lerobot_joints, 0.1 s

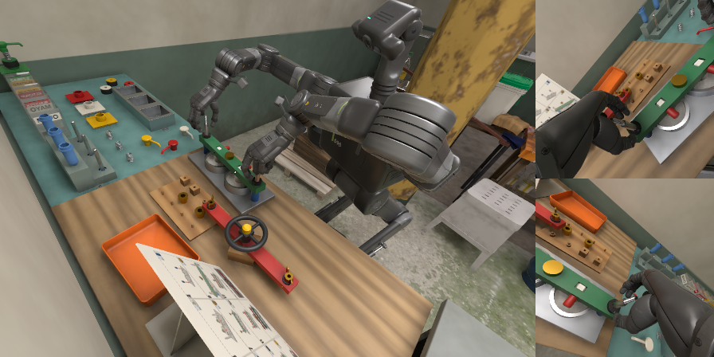R joints 114 79 -92 121 -100 67 -149, 468 -315 135, 0 0 -100, 97 24 0, 38, tips 15 20 124, 23 73 126, 7 73 125, -10 40 66, -21 39 60. L joints 132 11 -104 121 78 -79 111, 397 -33 136, 0 0 -100, -100 1 0, 38, tips 15 -20 124, 23 -73 126, 6 -73 125, -10 -40 66, -22 -39 60. Torso joints 190. Base. Camera 674 440 605, -41 -62 -67, -88 45 13
{"right_j1.pos": 113.5, "right_j2.pos": 78.5, "right_j3.pos": -92.4, "right_j4.pos": 120.6, "right_j5.pos": -99.9, "right_j6.pos": 66.7, "right_j7.pos": -148.9, "right_grip.pos": 40, "right_thumb_x.pos": 15.0, "right_thumb_y.pos": 20.1, "right_thumb_z.pos": 124.1, "right_index_x.pos": 23.2, "right_index_y.pos": 73.3, "right_index_z.pos": 125.5, "right_middle_x.pos": 6.6, "right_middle_y.pos": 72.9, "right_middle_z.pos": 125.1, "right_ring_x.pos": -9.5, "right_ring_y.pos": 40.4, "right_ring_z.pos": 66.1, "right_little_x.pos": -21.4, "right_little_y.pos": 39.1, "right_little_z.pos": 60.0, "left_j1.pos": 132.0, "left_j2.pos": 11.0, "left_j3.pos": -104.5, "left_j4.pos": 121.4, "left_j5.pos": 78.5, "left_j6.pos": -78.9, "left_j7.pos": 111.5, "left_grip.pos": 39, "left_thumb_x.pos": 15.0, "left_thumb_y.pos": -20.5, "left_thumb_z.pos": 124.4, "left_index_x.pos": 23.3, "left_index_y.pos": -73.0, "left_index_z.pos": 125.8, "left_middle_x.pos": 6.1, "left_middle_y.pos": -73.3, "left_middle_z.pos": 125.3, "left_ring_x.pos": -9.8, "left_ring_y.pos": -40.0, "left_ring_z.pos": 65.9, "left_little_x.pos": -21.7, "left_little_y.pos": -39.0, "left_little_z.pos": 59.5, "t1.pos": 189.8, "forward.pos": 0.0, "left.pos": 0.0, "turn_left.pos": 0.0}

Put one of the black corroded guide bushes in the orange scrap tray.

{"right_j1.pos": 112.6, "right_j2.pos": 78.8, "right_j3.pos": -92.9, "right_j4.pos": 121.1, "right_j5.pos": -100.9, "right_j6.pos": 65.7, "right_j7.pos": -148.5, "right_grip.pos": 40, "right_thumb_x.pos": 15.2, "right_thumb_y.pos": 19.8, "right_thumb_z.pos": 124.1, "right_index_x.pos": 23.2, "right_index_y.pos": 73.5, "right_index_z.pos": 125.6, "right_middle_x.pos": 6.6, "right_middle_y.pos": 73.1, "right_middle_z.pos": 125.2, "right_ring_x.pos": -9.5, "right_ring_y.pos": 40.5, "right_ring_z.pos": 66.2, "right_little_x.pos": -21.2, "right_little_y.pos": 39.1, "right_little_z.pos": 60.2, "left_j1.pos": 131.2, "left_j2.pos": 10.7, "left_j3.pos": -105.2, "left_j4.pos": 121.9, "left_j5.pos": 77.3, "left_j6.pos": -78.7, "left_j7.pos": 112.5, "left_grip.pos": 39, "left_thumb_x.pos": 15.5, "left_thumb_y.pos": -20.5, "left_thumb_z.pos": 124.5, "left_index_x.pos": 23.3, "left_index_y.pos": -73.2, "left_index_z.pos": 125.8, "left_middle_x.pos": 6.0, "left_middle_y.pos": -73.5, "left_middle_z.pos": 125.4, "left_ring_x.pos": -9.8, "left_ring_y.pos": -40.0, "left_ring_z.pos": 65.9, "left_little_x.pos": -21.5, "left_little_y.pos": -39.0, "left_little_z.pos": 59.6, "t1.pos": 189.8, "forward.pos": 0.0, "left.pos": 0.0, "turn_left.pos": 0.0}
